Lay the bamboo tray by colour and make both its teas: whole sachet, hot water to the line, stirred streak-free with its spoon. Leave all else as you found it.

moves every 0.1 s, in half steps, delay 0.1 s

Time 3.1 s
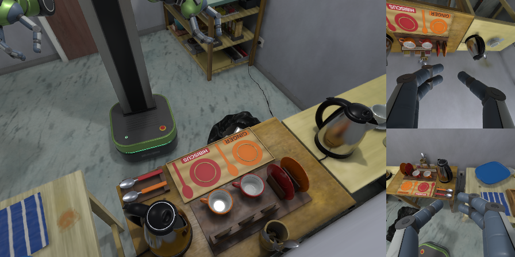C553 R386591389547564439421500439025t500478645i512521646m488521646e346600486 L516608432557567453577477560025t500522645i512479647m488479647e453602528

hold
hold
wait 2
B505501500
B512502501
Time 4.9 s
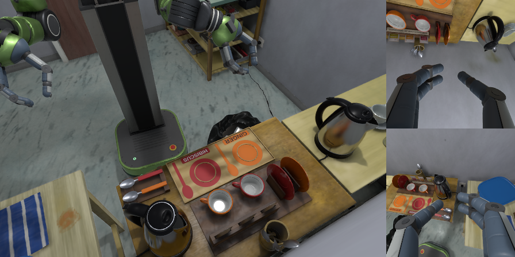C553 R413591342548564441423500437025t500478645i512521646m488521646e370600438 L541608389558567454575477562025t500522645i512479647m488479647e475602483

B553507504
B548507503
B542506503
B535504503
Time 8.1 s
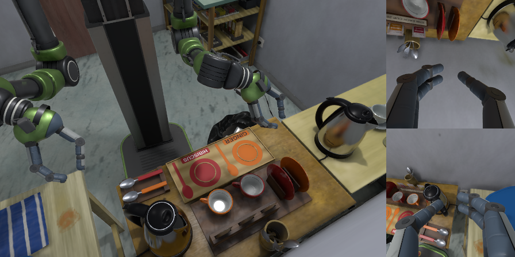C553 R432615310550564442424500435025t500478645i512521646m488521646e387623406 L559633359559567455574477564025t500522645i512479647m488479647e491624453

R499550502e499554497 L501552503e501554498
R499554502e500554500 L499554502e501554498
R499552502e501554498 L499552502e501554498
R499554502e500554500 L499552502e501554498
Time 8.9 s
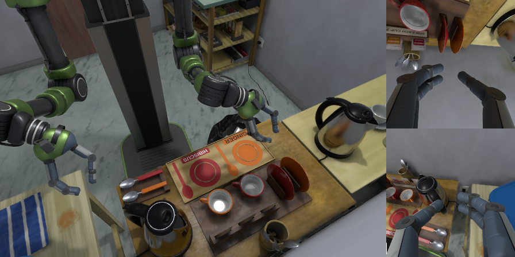C553 R432633310550564442424500435025t500478645i512521646m488521646e387641405 L559651359559567455574477564025t500522645i512479647m488479647e491642453

R499552502e500554500 L501554503e500554500
R499554502e500554500 L501554503e500554500
R499552502e500554500 L499554502e500554500
R499552502e500554500 L499552502e501554498
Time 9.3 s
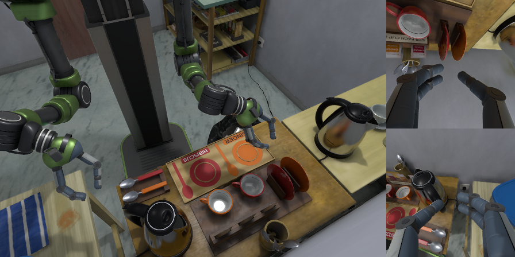C553 R432642310550564442424500435025t500478645i512521646m488521646e387650405 L559660359559567455574477564025t500522645i512479647m488479647e491651453

R499550502e501554498 L499550502e501554498
R499550502e499554497 L499548502e501554498
R501544503e500554496 L499544502e500554496
R501534503e500548493 L499536502e500548496
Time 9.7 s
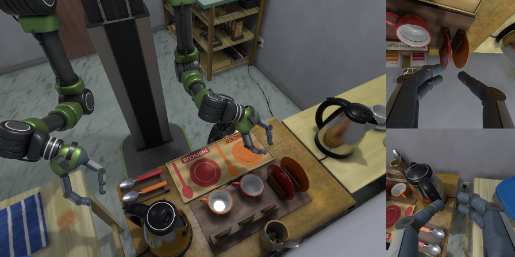C553 R432651310550564442424500435025t500478645i512521646m488521646e387659405 L559669359559567455574477564025t500522645i512479647m488479647e491660453

R501522503e501534494 L499524502e500534496
R499512502
hold
hold
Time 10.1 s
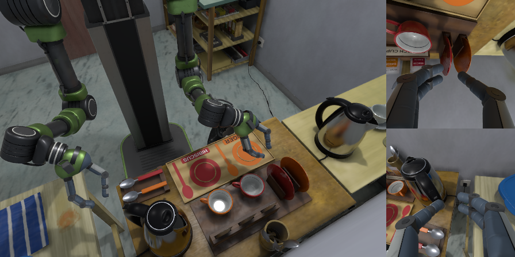C553 R432656310550564442424500435025t500478645i512521646m488521646e387666404 L559673359559567455574477564025t500522645i512479647m488479647e491667452

hold
R507512500 L509510496t500496500i500505500m500505500
R519522495 L520522486
R533538491 L535536476t500496500i500505500m500505500
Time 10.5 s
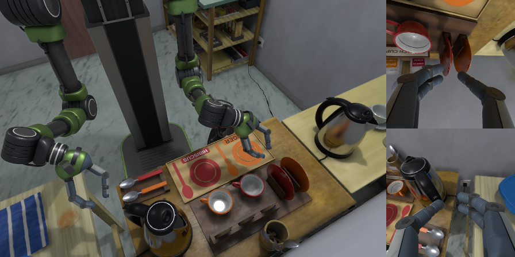C553 R432657310550564442424500435025t500478645i512521646m488521646e387666405 L560674359559567455574477563022t500520645i512481647m488481647e491667452

R542546488 L544546468500498500500t500493498i500507498m500507498
R539546488 L543546470t500499500i500501500m500501500
R530536492 L540540472
R519524495 L530532480t500502501
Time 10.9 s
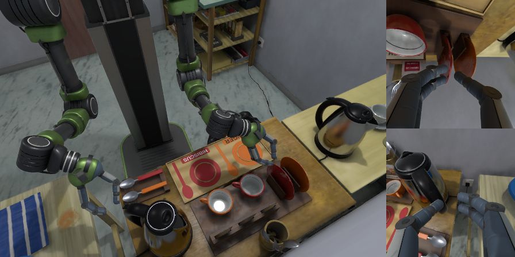C553 R439664308550564442424500435025t500478645i512521646m488521646e388666406 L567682354560567456573477564012t500515645i512486646m488486646e493666447

R510518499 L524526484
R507516500 L514518492
R507516500500498500500
hold
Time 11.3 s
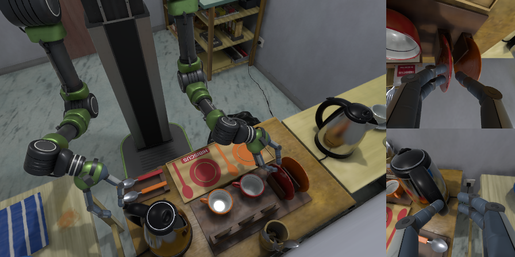C553 R441667307550564442424500435025t500479645i512521646m488521646e388666406 L571686351560567456573477564015t500517645i512485647m488485647e495666444

L500498500
Rt500498501
hold
Rt500497501
hold
R499496502t500496501 Lt500495500i500505500m500505500
R494484503t500496502
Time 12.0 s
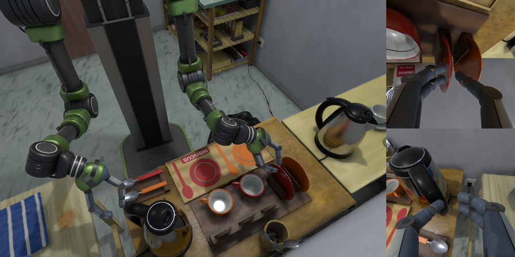C553 R441668307550564442424500434024t500480645i512521646m488521646e388666406 L571686351560567456573477564015t500517645i512485647m488485647e495666444

R495470516498496499500t500496502 Li500506500m500506500
R503458534496488495500 Lt500495500i500506500m500506500
R525466556493478491500t500501499 Lt500495500i500506500m500506500
R551488574491468488500t500502499 Li500506499m500506499
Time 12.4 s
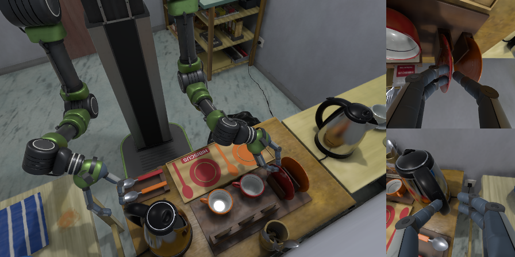C553 R441665309552564443426500433028t500476647i512521646m488521646e388666406 L571686351560567456573477564004t500511645i512490647m488490647e495666444

R575508586490462485500 Lt500499500i500502499m500502499
R587520593489458484500 Lt500488493i500511494m500511494
R586522587489458484500 L501490503t500476485i500520489m500520489
R576520579489462484500 L499474502t500469479i500526485m500526485
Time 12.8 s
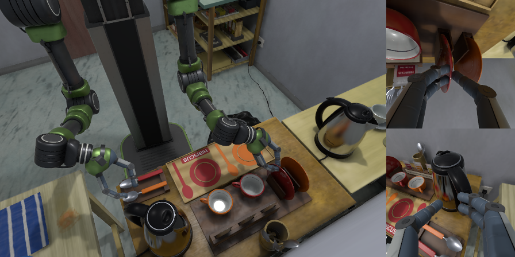C553 R452664322567556451440501420026t500478646i512521646m488521646e388667413 L571686351560567456573477564000t500509645i512492647m488492647e495666444

R562516564491468488500 L499448502t500471480
R548512549494476490500 L499424502t500472481m500526485
R530506532497484494500 L492412514
R515504518 L479414539
